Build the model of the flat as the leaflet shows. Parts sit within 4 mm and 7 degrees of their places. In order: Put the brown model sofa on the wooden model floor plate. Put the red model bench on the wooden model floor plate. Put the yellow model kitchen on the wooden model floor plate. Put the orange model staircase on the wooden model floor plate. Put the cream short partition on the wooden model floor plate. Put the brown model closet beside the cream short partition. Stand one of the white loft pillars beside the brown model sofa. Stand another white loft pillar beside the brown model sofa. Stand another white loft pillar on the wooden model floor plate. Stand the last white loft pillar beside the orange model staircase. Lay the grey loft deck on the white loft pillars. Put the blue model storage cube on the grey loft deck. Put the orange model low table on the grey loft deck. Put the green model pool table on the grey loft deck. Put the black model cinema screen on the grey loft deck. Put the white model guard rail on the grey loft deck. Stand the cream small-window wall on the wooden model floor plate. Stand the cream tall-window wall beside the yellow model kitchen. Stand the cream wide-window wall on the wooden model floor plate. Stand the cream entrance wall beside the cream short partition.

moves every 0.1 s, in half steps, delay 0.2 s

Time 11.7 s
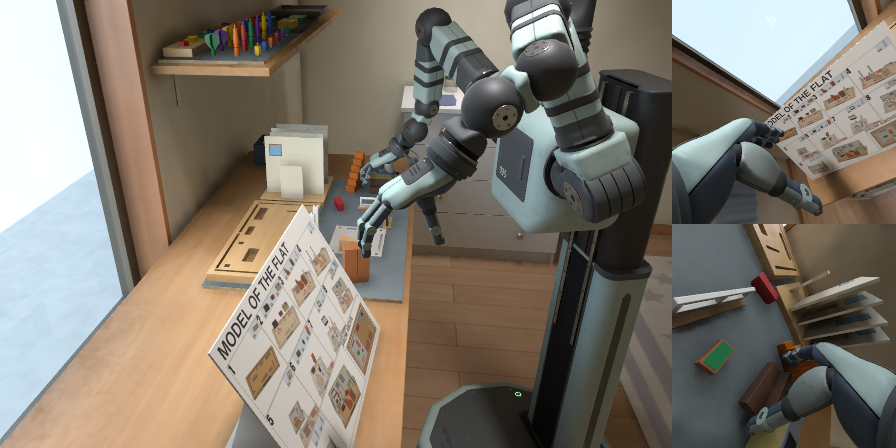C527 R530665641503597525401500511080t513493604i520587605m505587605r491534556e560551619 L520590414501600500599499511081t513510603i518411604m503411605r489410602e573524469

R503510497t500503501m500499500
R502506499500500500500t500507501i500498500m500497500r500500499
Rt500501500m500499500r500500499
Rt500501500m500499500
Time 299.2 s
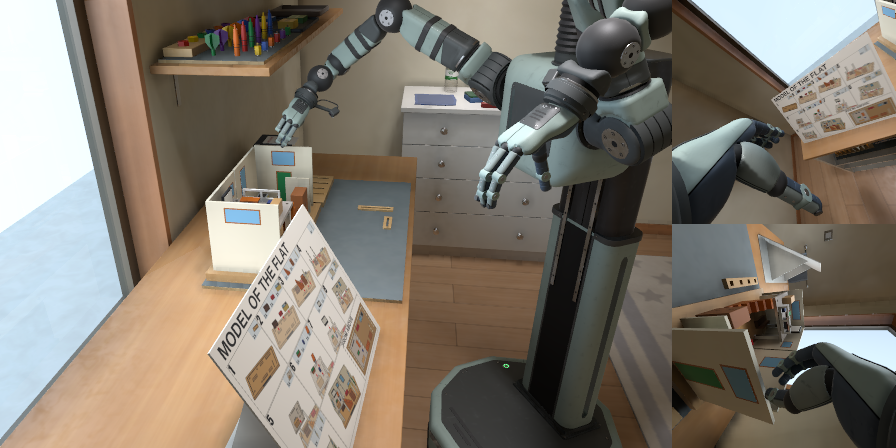C527 R462622611444583503485493401015t513526605i520553605m505553605r491534556e535541616 L558576423501600501594499534081t513510603i518411604m503411605r489410602e596510488

R503532501
R502522499
R504508498
R504500498
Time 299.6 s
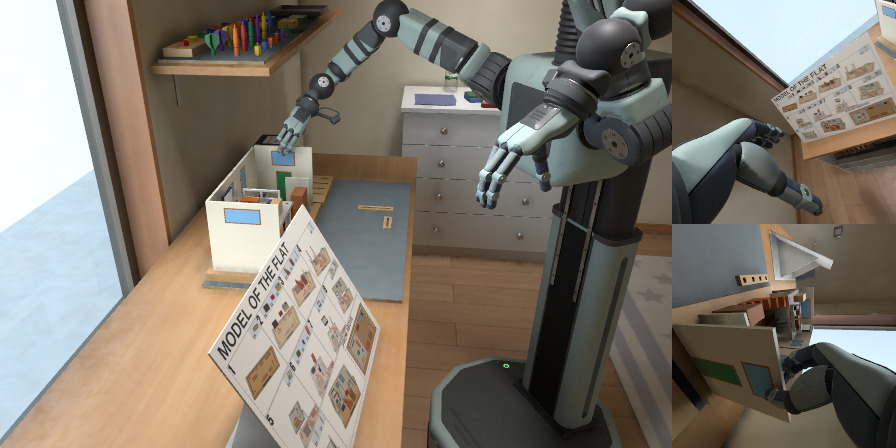C527 R462629612444583504485495401015t513525605i520553605m505554605r491534556e534545617 L557576423501600501594499534081t513510603i518411604m503411605r489410602e596510488

hold
Rt500502500i500499500m500499500
Rt500505500i500496500m500496500
Rt500505500
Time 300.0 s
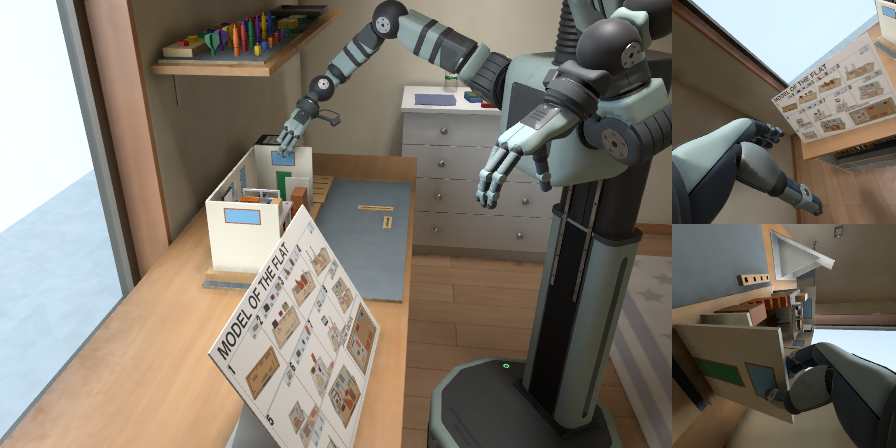C527 R463629612444583504485495401015t513526605i520553605m505554605r491534556e533545617 L558576423501600501594499534081t513510603i518411604m503411605r489410602e596510488

Rt500505500i500496500m500496500
Rt500505500i499496500m500496500
Rt500505500i499496500m500496500
Rt500501500i500495500m500496500
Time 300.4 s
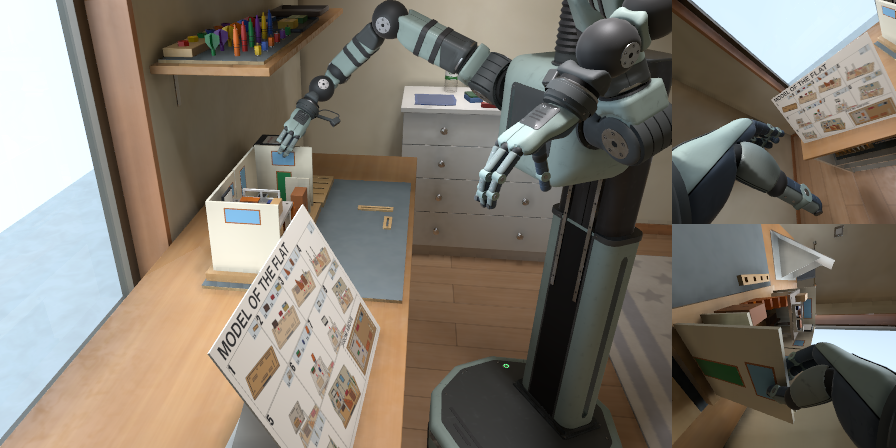C527 R463629612444583504485495401005t513531605i520549605m505549605r491534556e533545617 L557576423501600501594499534081t513510603i518411604m503411605r489410602e596510488

Rt500504498i500499499m500499499
Rt501510496i499497498m500497498r500500498
Rt502516494i498495498m500495497
Ri498494498r500500497
